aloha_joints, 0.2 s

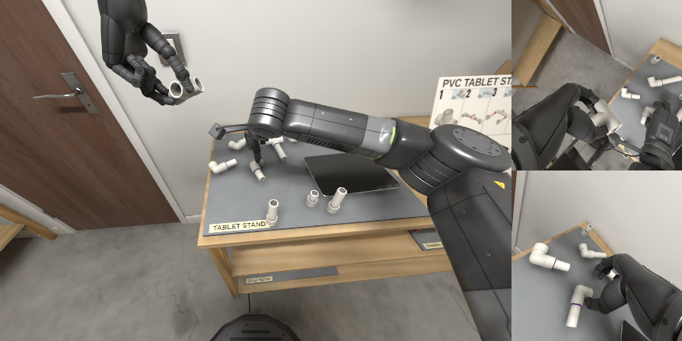R joints 104 19 -84 96 55 -81 61, 583 3 75, 12 -7 -99, 96 26 9, 46, tips 15 16 125, 24 78 126, 6 77 125, -10 40 66, -21 39 60. L joints 147 29 -107 75 122 -108 122, 498 148 286, -9 -52 -85, -20 -83 53, 32, tips 16 -19 125, 24 -67 125, 6 -63 124, -10 -42 57, -22 -41 52. Torso joints 176. Base. Head 0 35. Camera 169 0 409, 71 0 -71, 0 -100 0
[2.558, 0.498, -1.866, 1.314, 2.128, -1.885, 2.135, 0.33, 0.016, -0.019, 0.125, 0.024, -0.067, 0.125, 0.006, -0.063, 0.124, -0.010, -0.042, 0.057, -0.022, -0.041, 0.052, 1.817, 0.334, -1.461, 1.667, 0.957, -1.419, 1.062, 0.48, 0.015, 0.016, 0.125, 0.024, 0.078, 0.126, 0.006, 0.077, 0.125, -0.010, 0.040, 0.066, -0.021, 0.039, 0.060, 0.176, 0.000, 0.000, 0.000, 0.000, 0.610]

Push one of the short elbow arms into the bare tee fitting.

[2.576, 0.559, -1.852, 1.353, 2.038, -1.894, 1.945, 0.17, 0.019, -0.030, 0.123, 0.023, -0.059, 0.123, 0.006, -0.062, 0.123, -0.010, -0.043, 0.056, -0.022, -0.042, 0.051, 1.838, 0.179, -1.462, 1.552, 0.966, -1.524, 1.215, 0.54, 0.015, 0.012, 0.125, 0.024, 0.082, 0.126, 0.006, 0.082, 0.125, -0.010, 0.040, 0.066, -0.021, 0.039, 0.060, 0.176, 0.000, 0.000, 0.000, -0.002, 0.611]
